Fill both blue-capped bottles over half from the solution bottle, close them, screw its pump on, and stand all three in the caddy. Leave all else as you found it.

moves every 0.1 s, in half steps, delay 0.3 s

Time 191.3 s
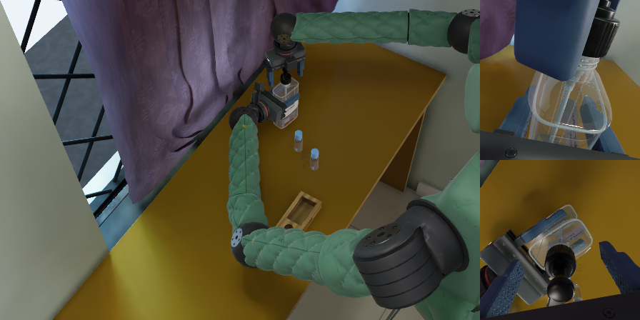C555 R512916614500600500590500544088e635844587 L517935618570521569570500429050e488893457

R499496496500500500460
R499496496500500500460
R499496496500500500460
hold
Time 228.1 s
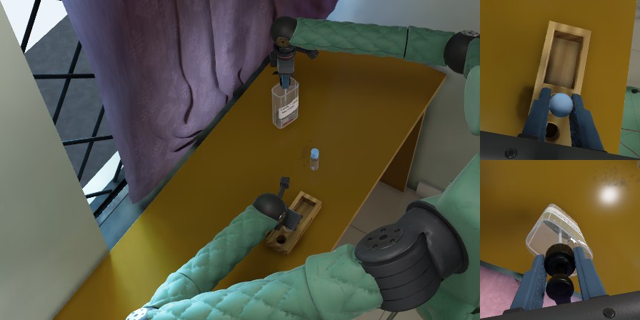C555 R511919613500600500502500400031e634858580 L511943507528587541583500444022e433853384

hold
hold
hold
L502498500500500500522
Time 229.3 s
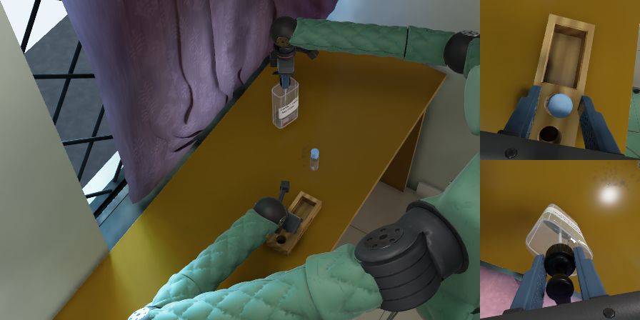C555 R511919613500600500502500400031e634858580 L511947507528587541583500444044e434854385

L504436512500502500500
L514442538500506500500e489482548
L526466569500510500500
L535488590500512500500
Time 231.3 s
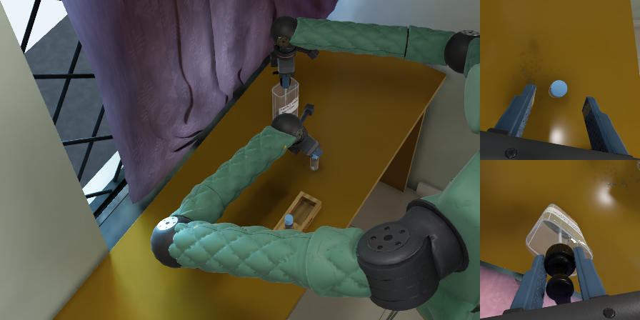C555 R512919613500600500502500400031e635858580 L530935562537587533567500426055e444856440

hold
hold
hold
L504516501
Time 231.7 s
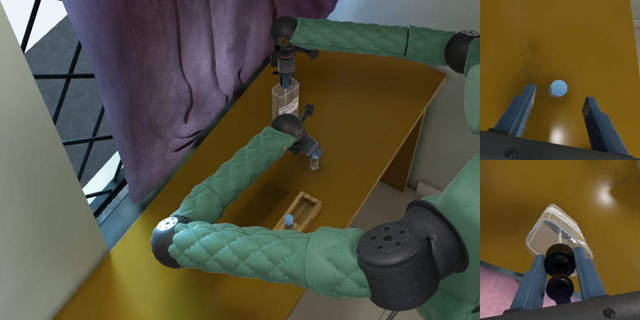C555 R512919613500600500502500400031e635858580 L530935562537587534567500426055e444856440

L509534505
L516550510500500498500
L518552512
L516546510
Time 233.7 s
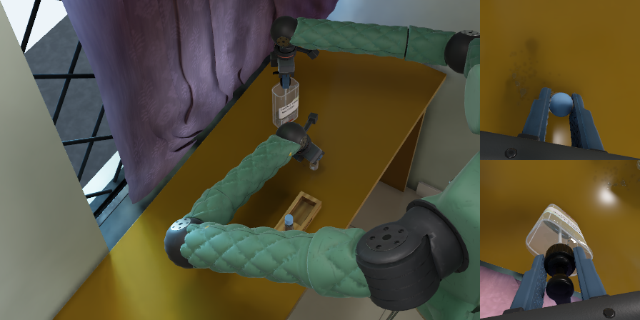C555 R512919613500600500502500400031e635858580 L534949565538587533567499426022e451864444

L496396486500498500500
L492402471500496500500
L478424445500494500500
L468452420500490500500
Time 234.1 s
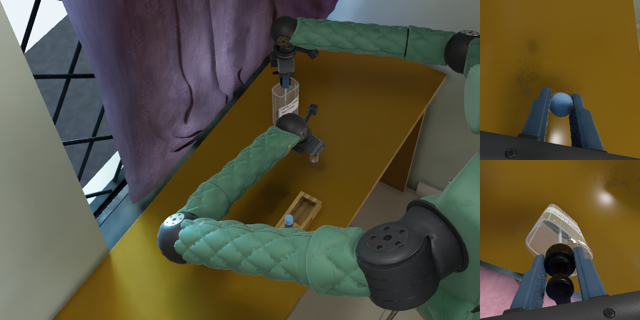C555 R512919614500600500502500400031e635858580 L533936565537586534567500426022e447857444

L459480403500488500500e461484415
L459494399500488500500e467488410
L459500399498486500500e470490405
L459502399498486500500e476490403
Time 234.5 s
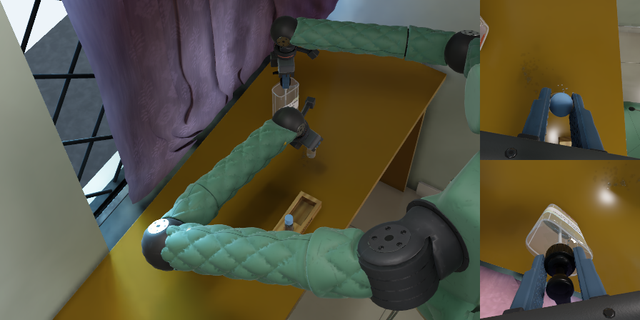C555 R512919614500600500502500400031e635858580 L529921555535587536571500429022e439850433

L461500403500488500500e480488402
L461502401500488500500e481484398
L461500403500488500500e485482401
L461502403500486500500e487478401
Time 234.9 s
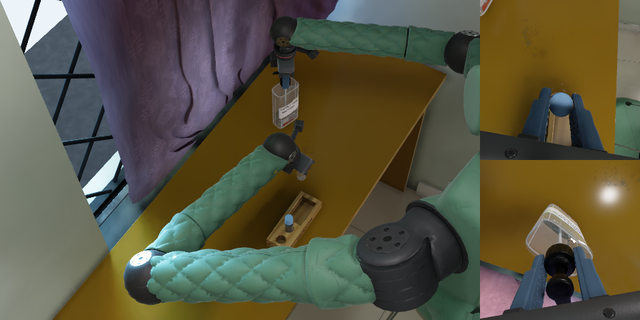C555 R512919613500600500502500400031e635858580 L520920535531587539577500437022e432848412

L459502401500486500500
L462510405500488500500
L471536427498490500500
L483562452498494500500
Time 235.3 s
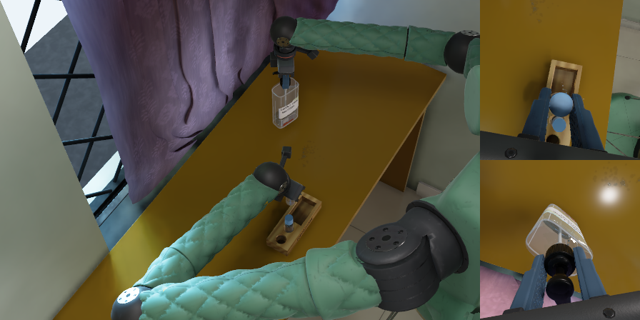C555 R511919613500600500502500400031e634858580 L512921514528587542583500444022e429843389

L495562477
L499546492500498500500e505516507
L504524499
L502506502
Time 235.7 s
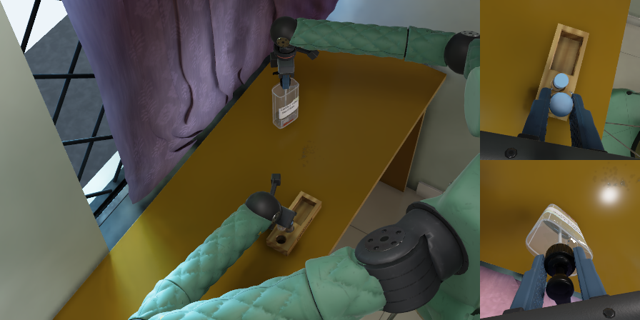C555 R512919613500600500502500400031e634858580 L505928498525587543587500450022e430842372

hold
hold
hold
hold
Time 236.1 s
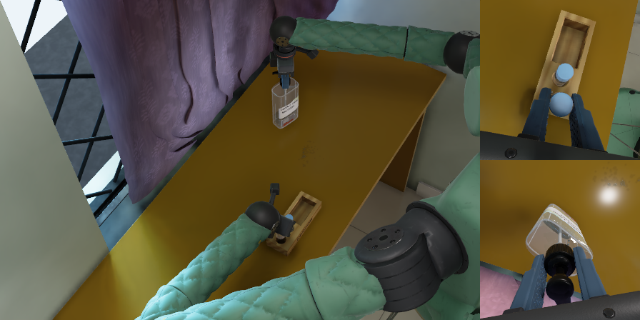C555 R511919613500600499502499400031e634858580 L505935498525587543587500451022e430844372

hold
L504496501
hold
hold
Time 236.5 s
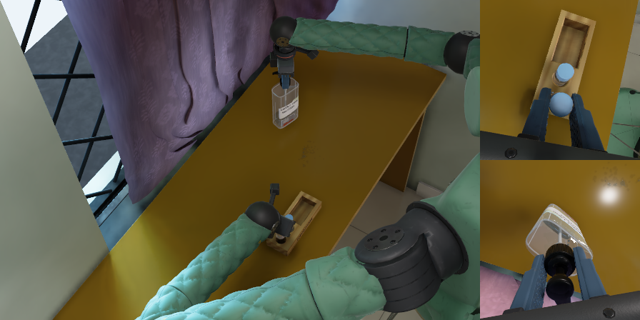C555 R511919613500600500502500400031e634858580 L505935498525587543587500451022e430844372

hold
L502512498
L504526497
L504528497
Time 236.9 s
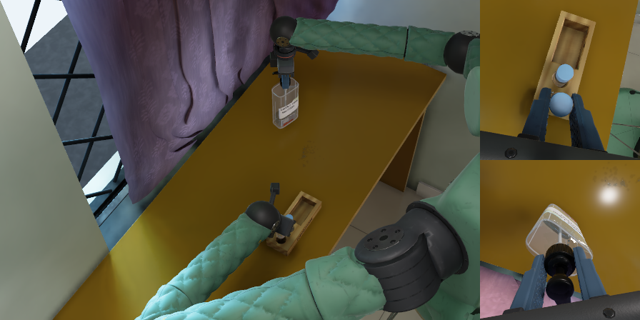C555 R511919613500600500502500400031e634858580 L505935498525587543587500451022e430844372

L504524497
L502524500
L504526499
L504528499
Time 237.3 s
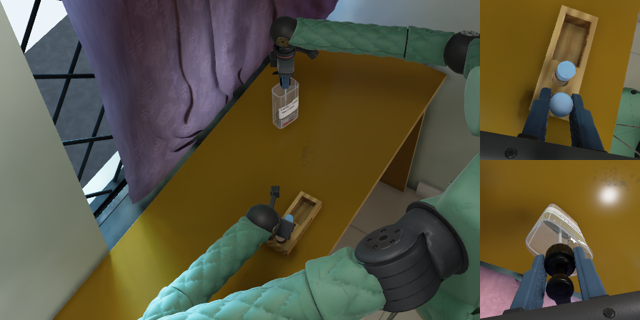C555 R511919613500600500502500400031e634858580 L505939498525587543587500451022e431846373

L502526498
L502516500
hold
hold
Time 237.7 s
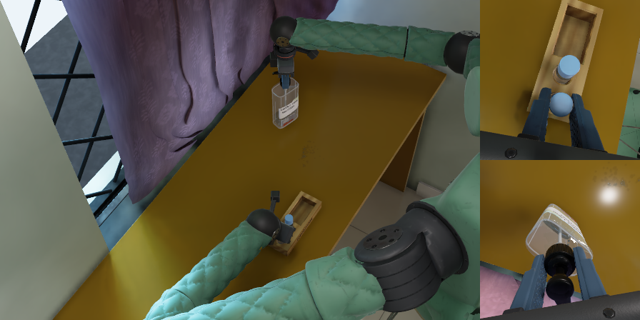C555 R511919613500600500502500400031e634858580 L505945498525587543587500451022e432849373

hold
R502478498 L502498498500502500516
R502456498
R502428488500498500500
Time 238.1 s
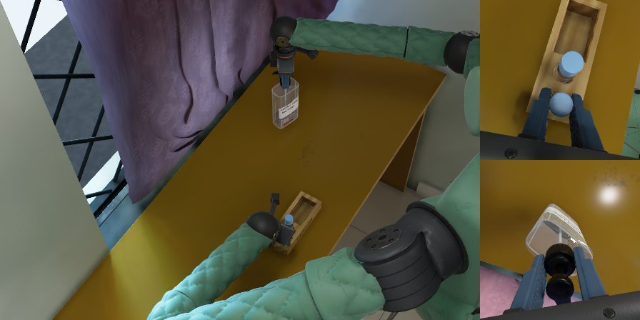C555 R511919613500600500502500400031e634858580 L505947498525587543587500451022e433850373

R506414471500494500500 L504494499
R507430440500492500500 L501478496e495488507
R512460413500492500500 L497458490502500500540e490474497
R513484397498492500500 L487436480504500499540e487458478
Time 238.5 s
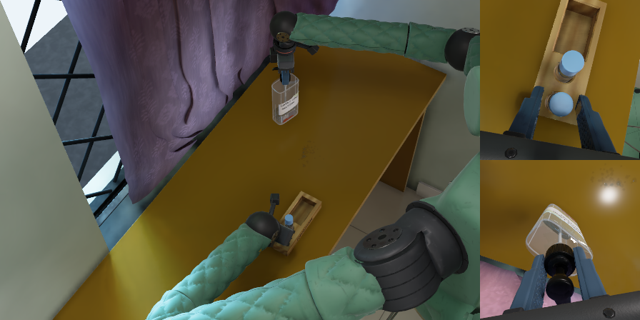C555 R511911612500600500503500400031e635856582 L505947498525587543587499450038e433850373

R513494395498492500500 L477424469506500497520e486444458
R511498393500490500500 L459426455509500495500
R510498391500490500500 L443438444515500492500
R510500391498492500500e492518489 L437450441519500489500
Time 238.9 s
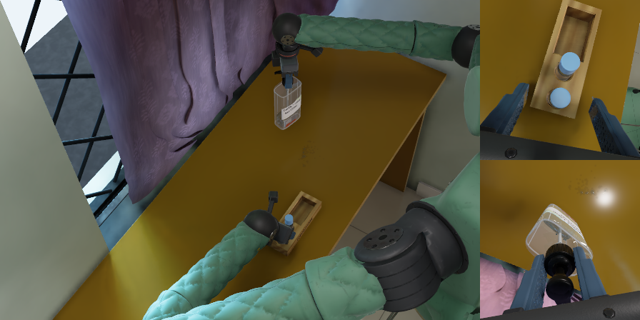C555 R513902596500600500508500400031e639855582 L503940495525586544587500450078e431845370

R513498393498492498500 L439454444519500489500
R513498393498492498500 L451464459513500492500
R513500395500492500500 L468476472509500495500
R513502393500490500500 L484486486
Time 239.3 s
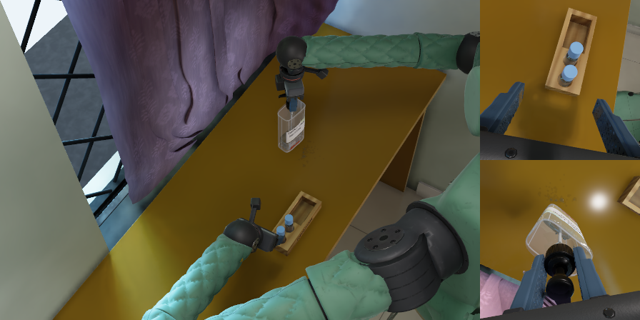C555 R515902574500600500515500401031e641860580 L492927485530580552587500450080e431829351

R511498395498490500500
R511496393498492500500
R512498391500492500500
R513498393500492500500e465500495
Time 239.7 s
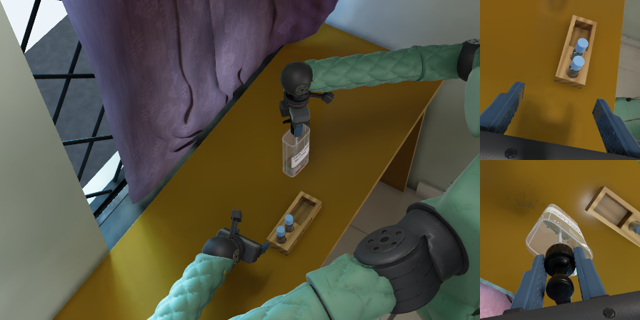C555 R517902552500600501521500402031e640864578 L484921478533574558587500451080e432820341

R512498403500490500500e465480507
R508504432498490500500e472486504
R506514459498492500500
R504510485
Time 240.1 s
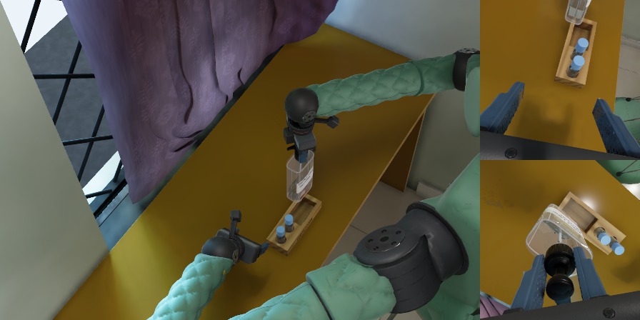C555 R519903530500600500527500404031e635868575 L484921478533574558587500451080e432820341

R504502497
hold
hold
hold
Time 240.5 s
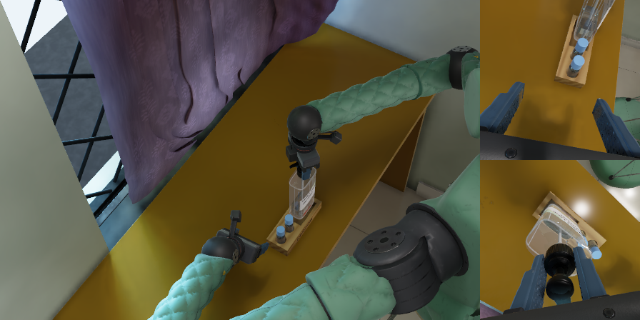C555 R520905520500600500532500405031e632867575 L484921478533574558587500451080e432820341

hold
R504496501 L506498499
R506498501
hold
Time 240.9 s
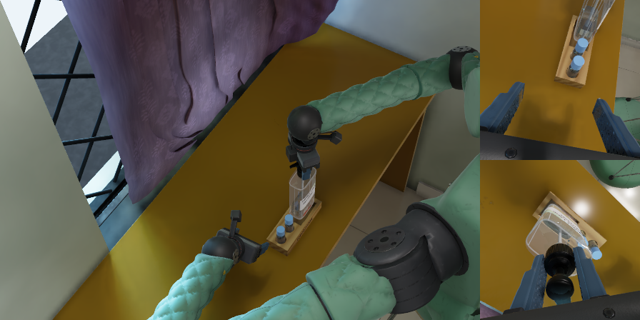C555 R520905520500600500532500405031e632867575 L484921478533574558587500451080e432820341

L504498499
hold
hold
R502508500500498500500
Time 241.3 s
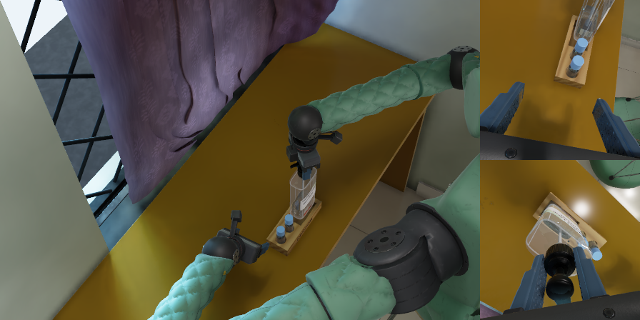C555 R520905520500600500532500405031e633867575 L484922478533574558587500451080e432820341

R502520502
R502524502
R502520500
R502520500
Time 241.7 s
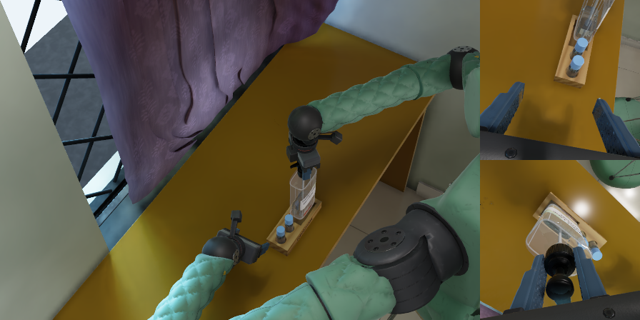C555 R520906520500600500532500405031e633867575 L484922478533574558587500451080e432820341

R504524499
R504526499
R502522500
R502514500
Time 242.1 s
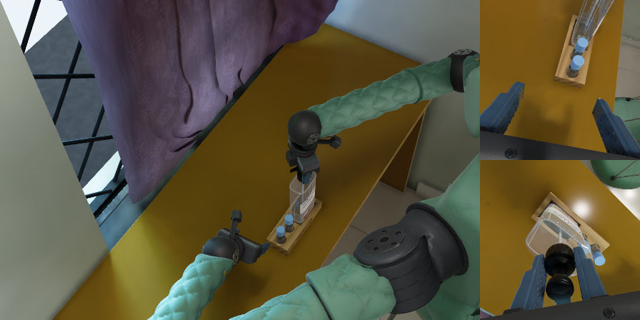C555 R520911520500600500533500406031e634869574 L484922478533574558587500451080e432820341

hold
hold
hold
R504498499500500500540
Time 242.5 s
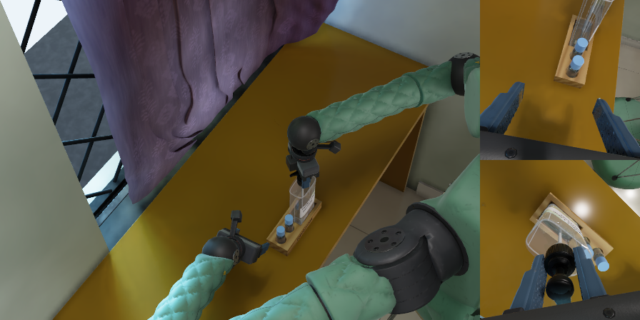C555 R520917521500600500533500405031e635871573 L484922478533574558587500451080e432820341

R504498499500500500540
R502498500500500500540
R502498498500500500540
R502496498500500500524
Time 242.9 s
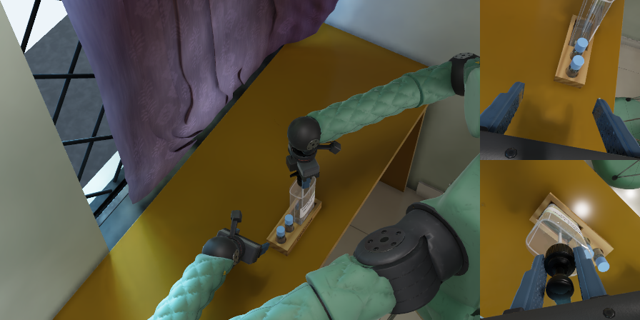C555 R520917521500600500533500405031e635871573 L484922478533574558587500451080e432820341

R504496499
hold
hold
R502488500
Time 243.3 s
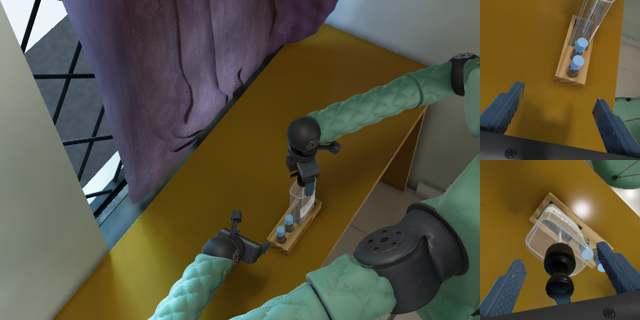C555 R520917520500600500533500405088e635871572 L484922478533574558587500451080e432820341

R502468500
R502440502
R503412506502500502500
R510412527507500509500
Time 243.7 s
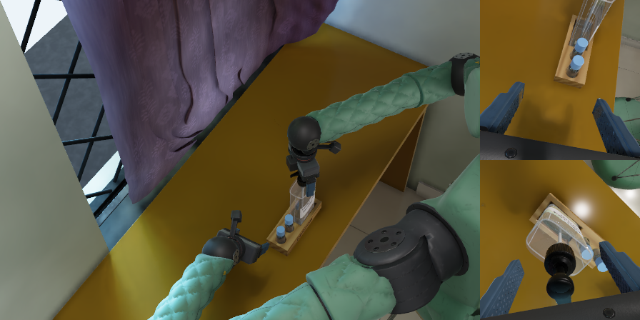C555 R520916521500600500533500405088e635871573 L484922478533574558587500451080e432820341

R518436554515500520500
R524458579520500529500
R524474583521500531500
R525478585523500531500
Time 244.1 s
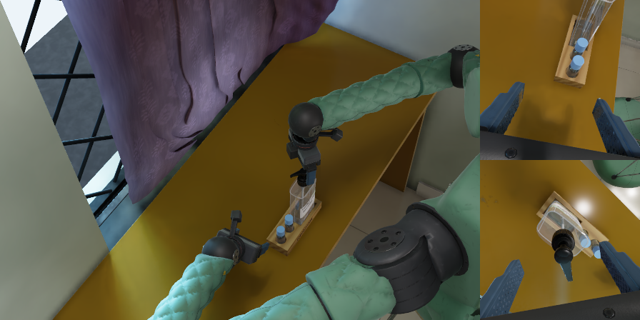C555 R520902523498600502533503406088e634865576 L484922478533574558587500451080e432820341

R524480583523500531500e585474514
R520482570520500527500
R514486553515500520500
R510490529508500513500
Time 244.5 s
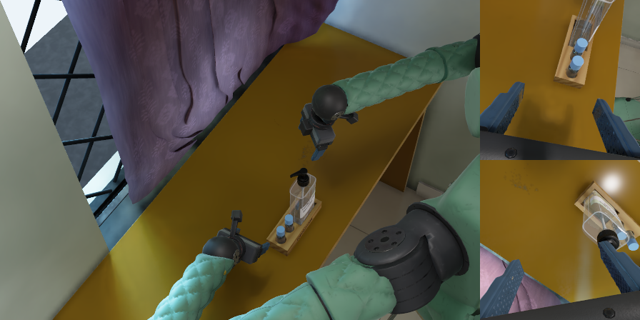C555 R525895540477596517530523407088e652859581 L484921478533574558587500451080e432820341

R506494513
hold
hold
hold
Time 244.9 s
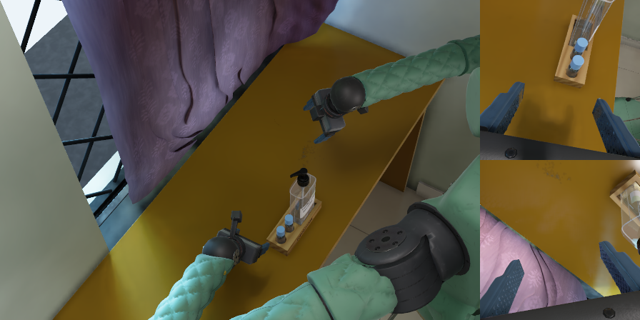C555 R528892551463589527525537411088e664856583 L484922478533574558587500451080e432820341

hold
hold
hold
hold
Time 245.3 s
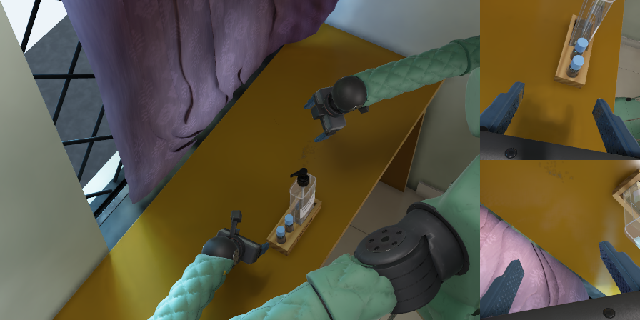C555 R528892552462589527525538411088e665856582 L484922478533574558587500451080e432820341

hold
hold
hold
hold
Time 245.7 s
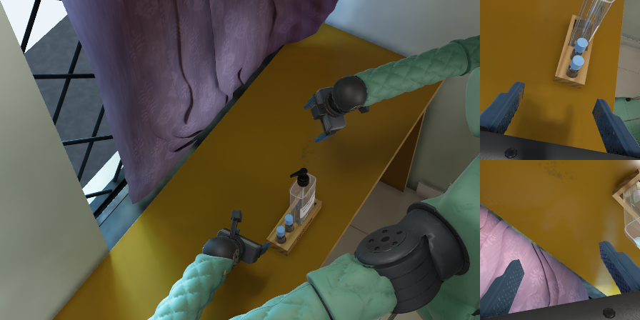C555 R528892552462589527525538411088e665856582 L484922478533574558587500451080e432820341

hold
hold
hold
hold
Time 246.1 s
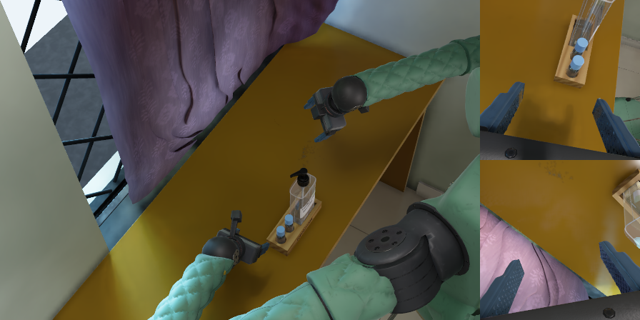C555 R528892552462589527525538411088e665856583 L484922478533574558587500451080e432820341

hold
hold
hold
hold
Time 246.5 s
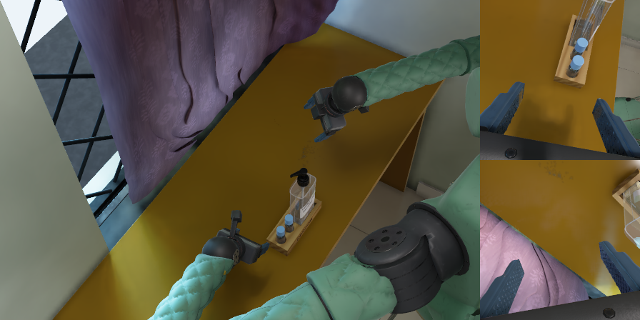C555 R528892552462589527525538411088e665856583 L484922478533574558587500451080e432820341

done
